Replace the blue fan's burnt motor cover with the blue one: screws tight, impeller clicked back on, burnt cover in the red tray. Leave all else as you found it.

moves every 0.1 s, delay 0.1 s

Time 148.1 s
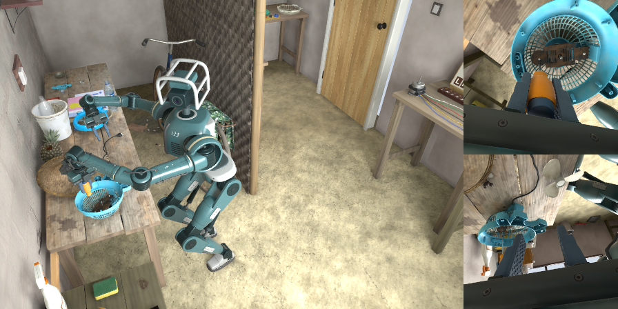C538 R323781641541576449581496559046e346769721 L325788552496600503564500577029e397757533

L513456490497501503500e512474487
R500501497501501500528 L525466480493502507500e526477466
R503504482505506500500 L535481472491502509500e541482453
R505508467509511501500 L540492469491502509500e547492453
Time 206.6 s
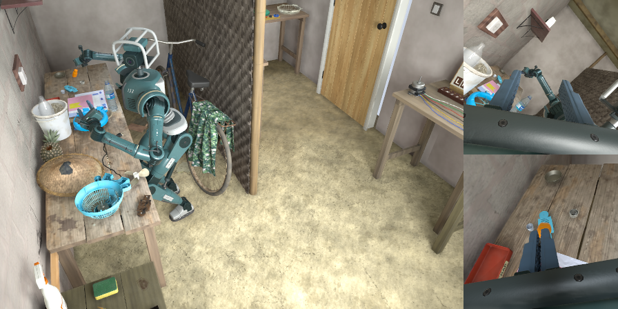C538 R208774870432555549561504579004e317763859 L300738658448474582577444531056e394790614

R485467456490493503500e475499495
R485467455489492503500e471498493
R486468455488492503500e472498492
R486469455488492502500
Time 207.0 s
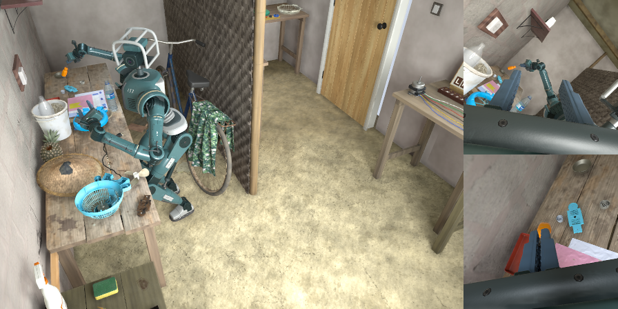C538 R202761852425557533551519584004e307762857 L300738658448474582577444531056e394790614

R487469454489492502500
R489470453489492502500
R491470452488492501500
R492471451487492501500
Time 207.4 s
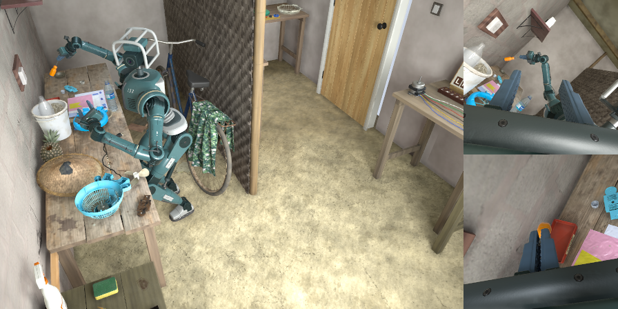C538 R196748832421559513540535585004e294759852 L300738658448474582577444531056e394790614

R494474449488491501500
R497476448488491500500
R500479446487491499500
R503481445487490498500
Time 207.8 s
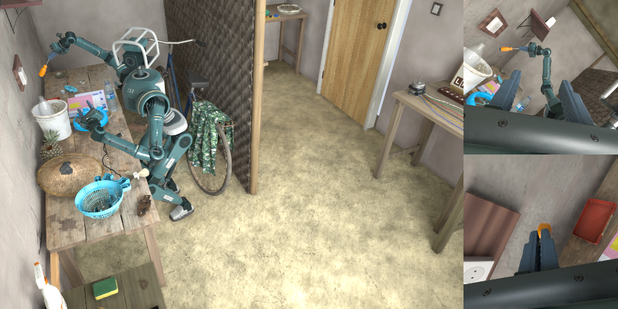C538 R193735807420559489528553580004e280753844 L300738658448474582577444531056e394790614

R506484444487490498500
R509486444487490497500
R513490444487489496500
R516492444488489495500
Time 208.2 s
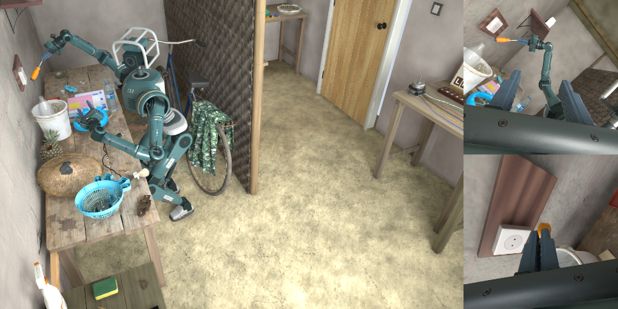C538 R195729786425558469520565573003e275751839 L300738658448474582577444531056e394790614

R519495445488489495500e491495490
R522498446488488494500e493493491
R525499448488488494500
R527499449489488493500
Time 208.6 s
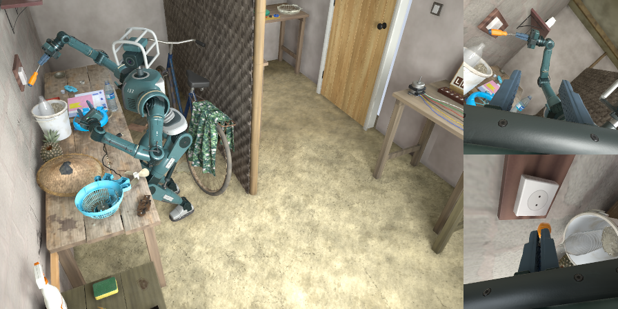C538 R202727762436556447514576563003e270748834 L300738658448474582577444531056e394790614

R531499450490488492500
R534499452490488491500
R536499455491488491500
R539499457492488490500
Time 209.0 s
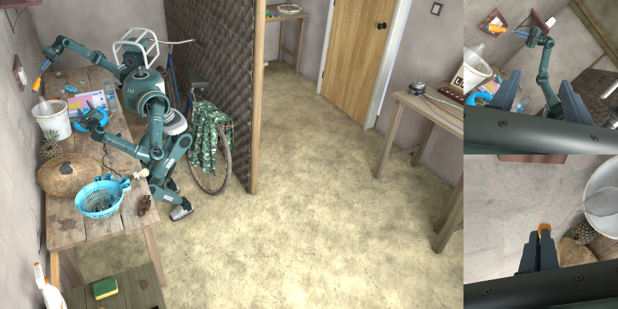C538 R217727738456552427514585552003e265747828 L300738658448474582577444531056e394790614

R542500459492487489500e492497488
R544499461493487489500e493497489
R545499464494487489500e492497487
R548499466495487488500
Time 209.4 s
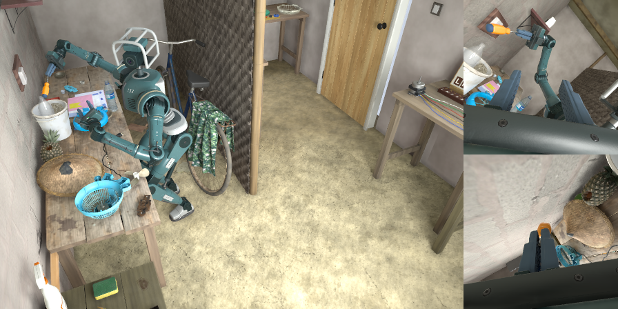C538 R232726722476549416518587546003e262746824 L300738658448474582577444531056e394790614

R550499470495487488500
R551500474496487487500
R552500475497487487500
R551500476498487488500e492497481
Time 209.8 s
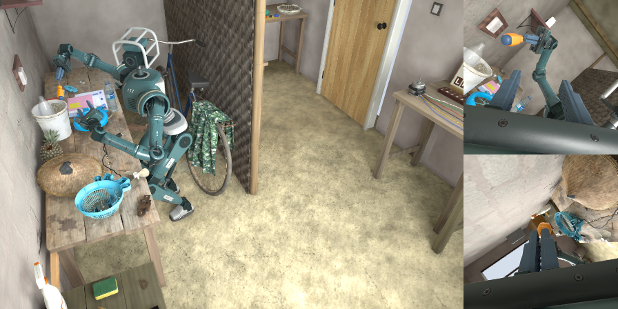C538 R253726708501544410525587543003e258746818 L300738658448474582577444531056e394790614

R546501477499489490500e493495481
R538502477499492492500
R526504479499495495500
R516504484
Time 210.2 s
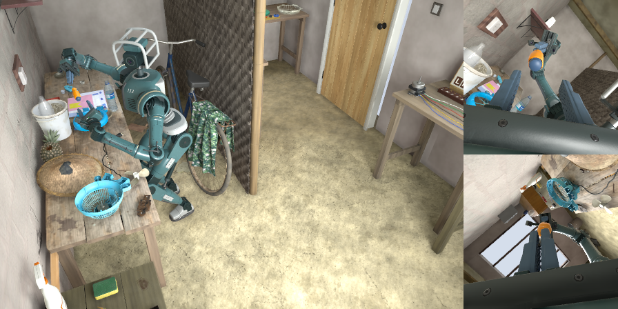C538 R272727697522541411531583546004e255745809 L300738658448474582577444531056e394790614

R507502491
hold
hold
hold
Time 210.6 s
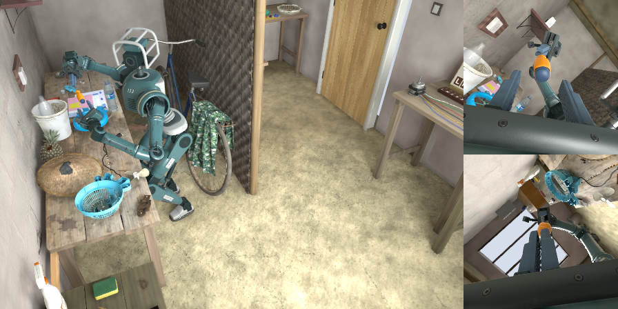C538 R277728692524540412531583546004e253744805 L300738658448474582577444531056e394790614

hold
L497498507
L493496515
L490494521
L488493522
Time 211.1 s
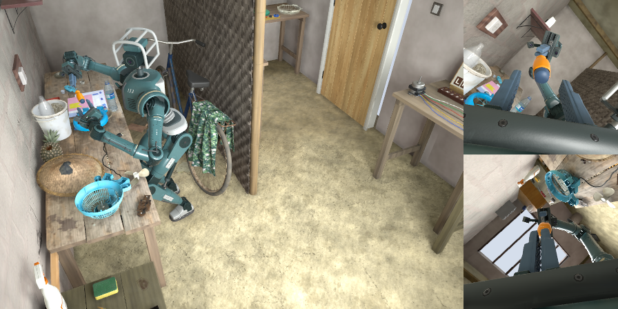C538 R277728693524540412531583546004e253744805 L299738661448474582577444531056e392790614

L487493521
L488494520
L488494519
L488494518
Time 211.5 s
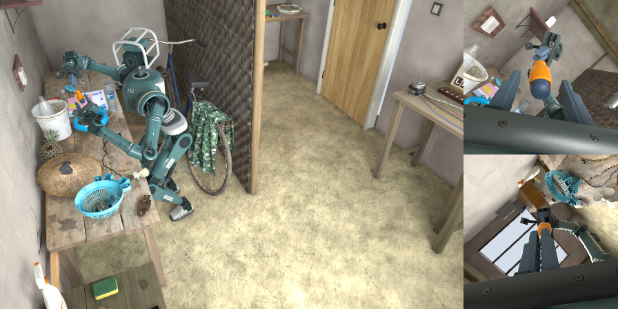C538 R277728693524540412531583546004e253744805 L294735670449474582577444531056e385789614

L489495516
L492496512
L496498507
hold
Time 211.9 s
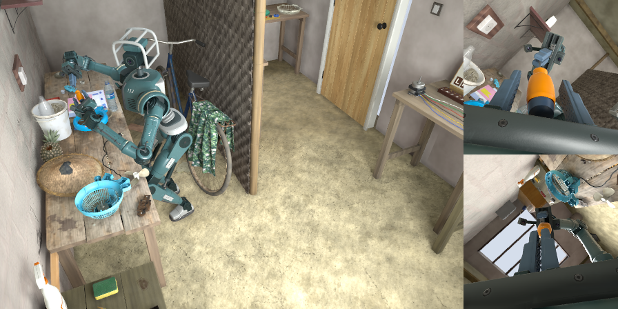C538 R277728693524540412531583546004e253744805 L289732677449474582577444531056e378788613

hold
hold
L500500499500500500460
L500500500500500500460
L500500500500500500460
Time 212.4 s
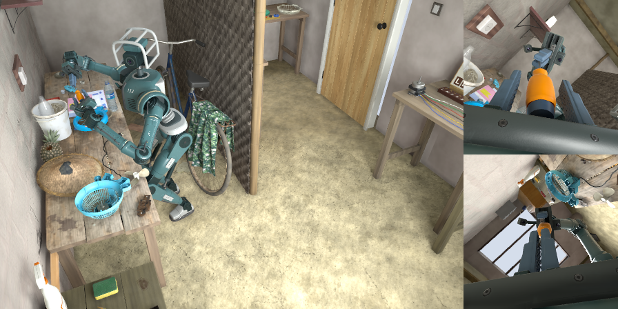C538 R277728693524540412531583546004e253744805 L289732678448474582577444531052e378787613

L500500500500500500460
L500500500500500500466
hold
hold
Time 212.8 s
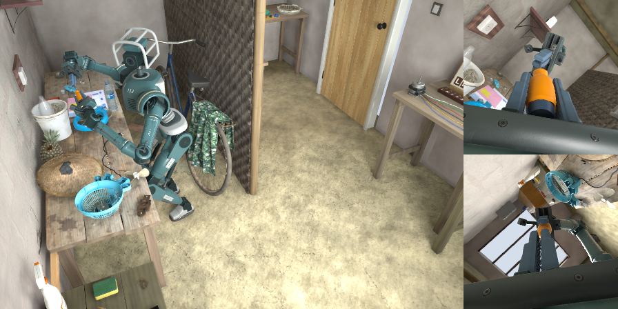C538 R277728693524540412531583546004e253744805 L289732678448474581577444531030e378787613

hold
R500500500500500500540
R500500500500500500540
R500500500500499500538
hold
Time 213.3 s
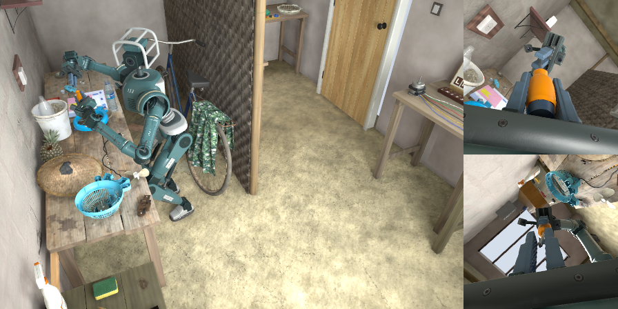C538 R277728693524540412531583546021e253744805 L289732678448474582577444531030e378787613

hold
hold
hold
hold
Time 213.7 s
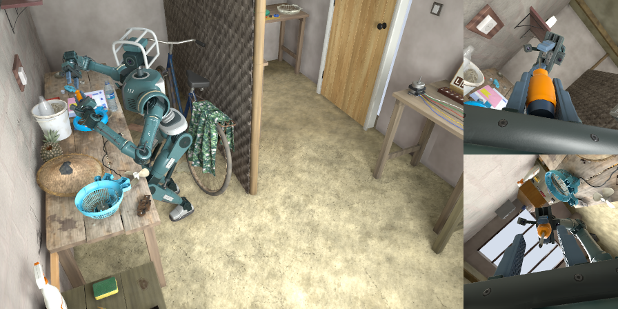C538 R277728693525540412531583546046e253744805 L289732678448474582577444531030e378787613

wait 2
R500500502
R498498505
R495495512
R491491522
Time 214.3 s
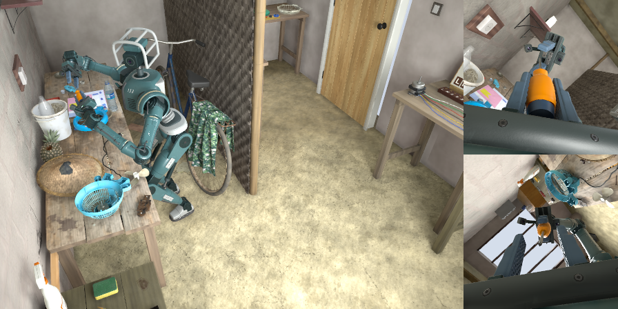C538 R276727694525540412530583546046e254745805 L289732678448474582577444531030e378787613

R489488528e508501523
R489487529
R490489526
R491492522
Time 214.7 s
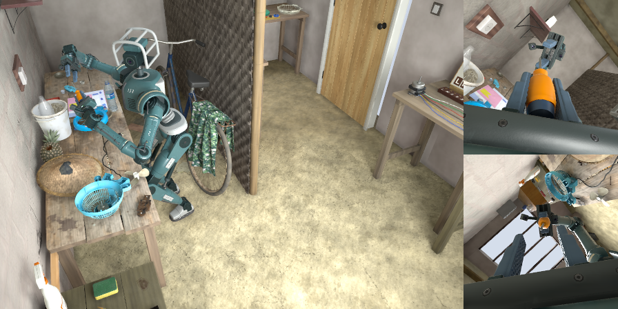C538 R272722706525540412530583546046e257745814 L289732678448474582577444531030e378787613

R494494515
hold
hold
hold
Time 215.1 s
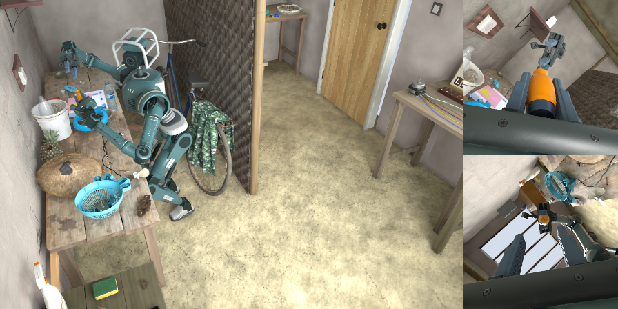C538 R270720711525540412531583546046e258746817 L289732678448474582577444531030e378787613

hold
R485500501499503502508
R469500503497506505500
R455499506495508508500 L500500499
R447499507495510510500 L501501497498498500500
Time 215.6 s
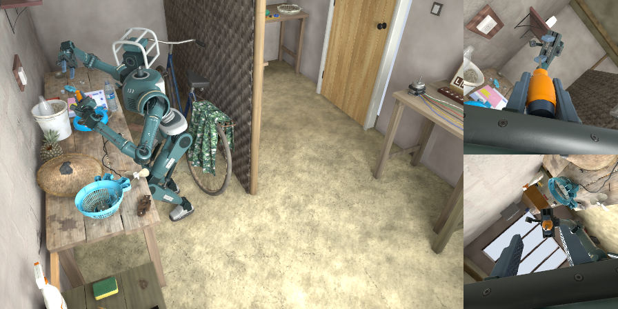C538 R261720712518539409529586542054e259748819 L289732678448474582577444531030e378787613

R443499510496512511500e505501509 L503506489491492501500
R444499513497512511500 L505510482485486502500
R446499517499513510500 L507512477481483502500
R446500520500514509500 L507513477480484501500
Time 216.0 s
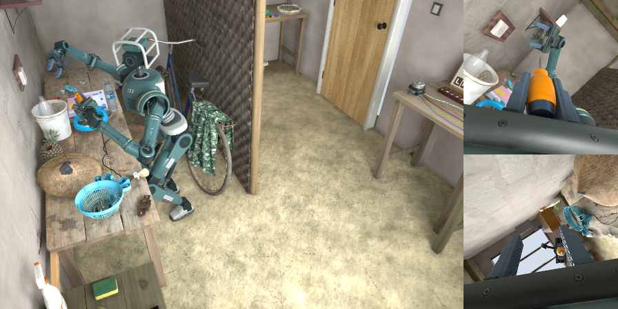C538 R240720716499535406522591534054e260749822 L290735673440482578574450545030e385783611

R447500525502514509500 L507513477480485501500
R450500529503514508500 L507512476479486500500
R453500534505514508500e507497510 L508513476478486499500
R456501539507515507500 L508513476478487499500
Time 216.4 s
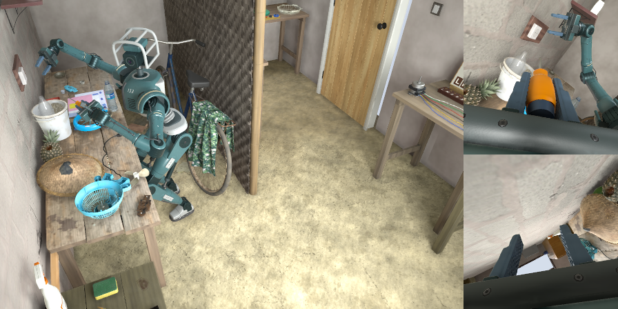C538 R218720727476536410517593533054e262750824 L293740663423503564560470574030e401771609

R461501543508515506500 L508513476478488498500
R464502545509514506500 L509513475478489497500
R467502547510514505500 L509512475477490496500
R471504550511514505500 L509513475477491495500
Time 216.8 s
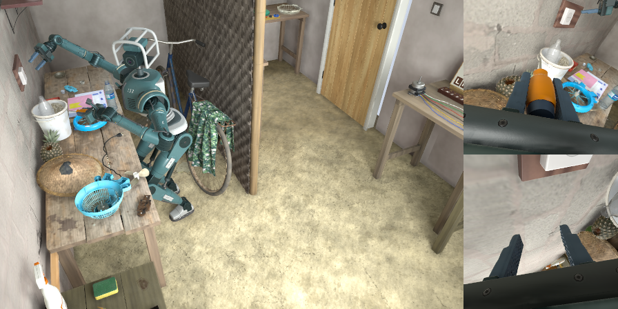C538 R201721746454543422515590540054e264748828 L297746652413523545545496589030e412763611

R475508552512513504500 L509513475477491494500
R479513553513512504500 L510512475477492494500
R482516553513512503500 L511512475476493493500
R486519552513511503500 L511512475477493491500
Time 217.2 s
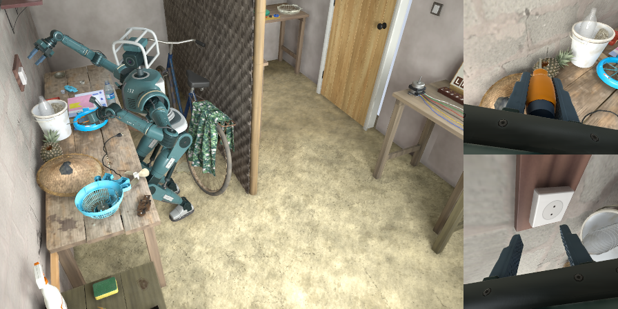C538 R190724768438552441519583553054e268748832 L300752641411541522534525591030e416759613

R490522552514510502500 L511512474477494490500
R493525552514510501500 L511512475478495490500
R496527551513509501500 L511512475478495489500
R498528551513508501500 L512512475478495487500
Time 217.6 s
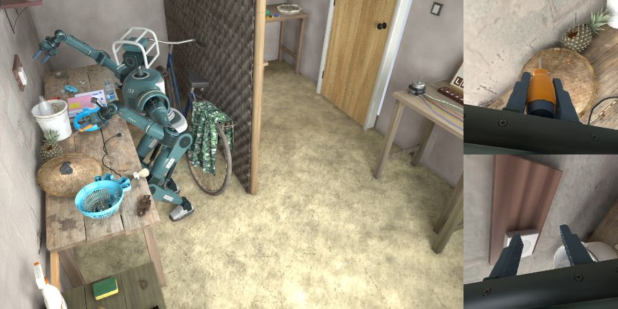C538 R186735794429561465527570566054e276752840 L306757628418557494532553578030e416758612

R500529550514508500500 L512511475479496486500
R502531548514508500500 L512511475480496485500
R503533546513507500500 L513511475480496485500
R505534546513507500500e524507516 L513510476481497485500
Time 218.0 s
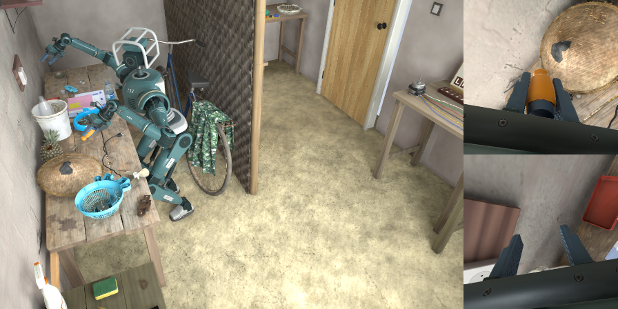C538 R186746812426565484534558574054e283755846 L310762619430566473539567563030e412759611

R506534545513507500500e524508515 L511508479484497486500e490501498
R507534544513506499500e524507512 L508506484488498488500e491499497
R508535544513506499500e525503511 L505503491494499493500
R509537544513506498500e524502509 L502502497498499498500
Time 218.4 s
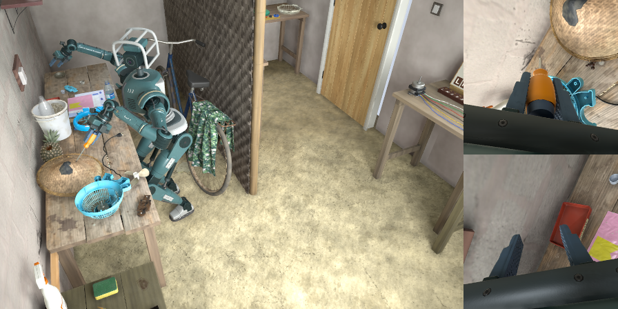C538 R189760832425567504542542580054e293758852 L314765610445569454550572548030e408760610

R509536542513506498500e522501508
R510536541513506498500e521502506
R511537541513506498500e519500506
R511537541512505498500e517500505 Le499501501
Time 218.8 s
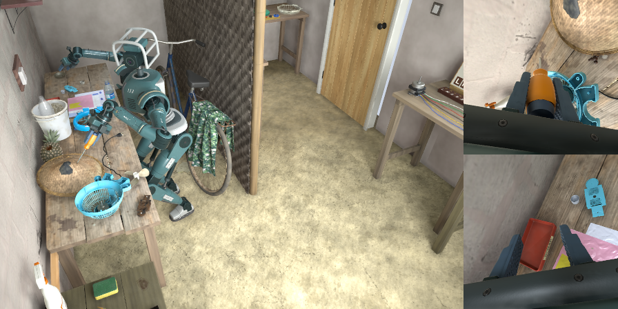C538 R194776850429566523550525583054e303758856 L315766609447569452551572547030e407760610

R511537540512505497500
R511536539512505497500
R510531534510505497500
R508523526508504498500
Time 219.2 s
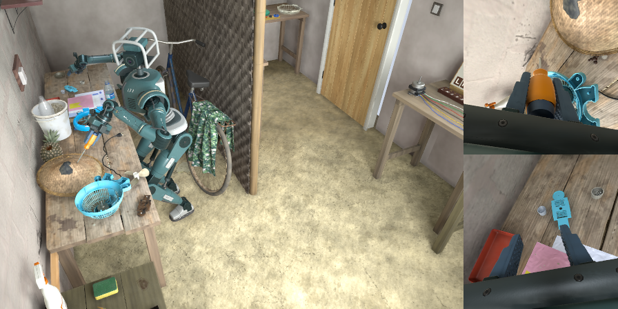C538 R199792868434563540557507582054e309758857 L315766609446569452551572547030e407760610

R505513514
hold
hold
hold
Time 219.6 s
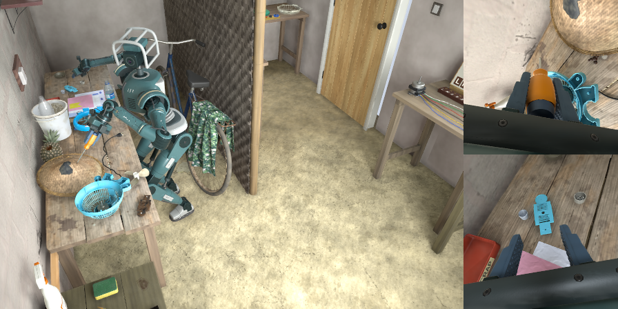C538 R201799875436561547560500580054e310757858 L315766609446569452551572547030e407760610

hold
R493509504500501500492
R486519509
R480528513501501501500e478504495
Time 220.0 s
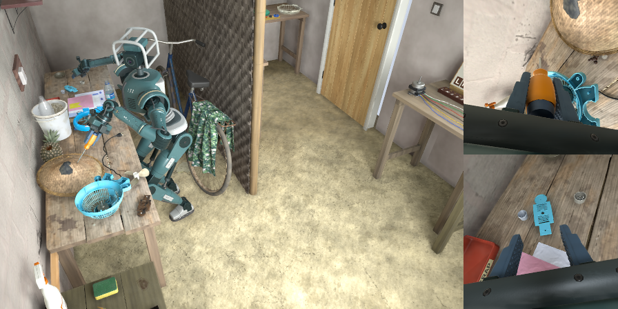C538 R199801876437561548560500580054e309757857 L315765609446569452551572547030e407760610

R477533515e473506491 Le502498500
R476535516501501501500
R476534516501502501500
R480531514501502501500
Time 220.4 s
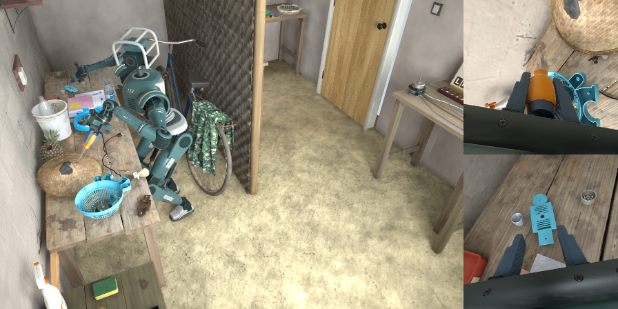C538 R190815883437560550562500579046e298759854 L315765609446569452551572547030e407759610

R484523510
R491513506
hold
hold
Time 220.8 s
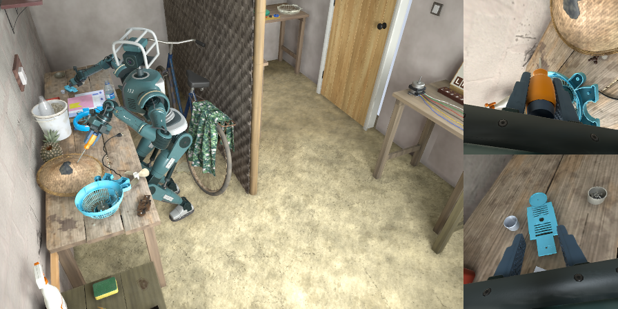C538 R184823887437559551563500578046e286760848 L315765609446569452551572547030e408759610

hold
hold
R498505501
R497512503
R496517504
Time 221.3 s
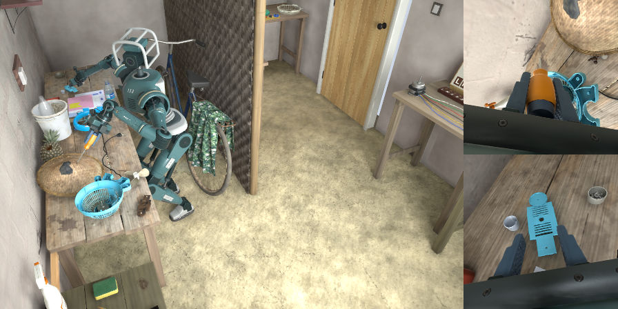C538 R184825887437559551563500578046e284760847 L315765609446569452551572547030e408759610

R496519504
R497519502
R499517501
R500513500
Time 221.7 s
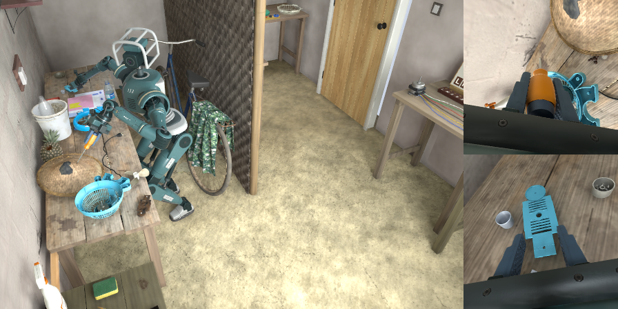C538 R182831888437559551563500578046e280761844 L315766609446569452551572547030e408759610

R500510500
R500506500
hold
hold
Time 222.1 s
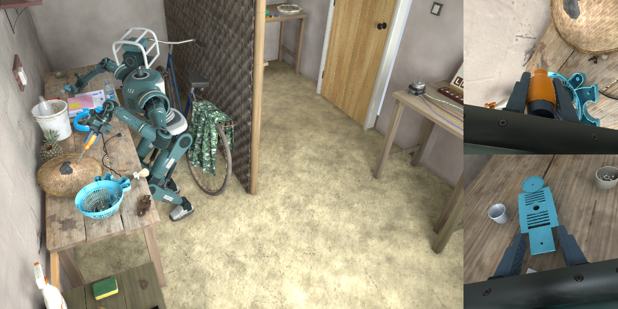C538 R182836888437559551563500578046e277763841 L315766609446569452551572547030e408759610

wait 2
R500501500
R500502500
R500503500
R500504500
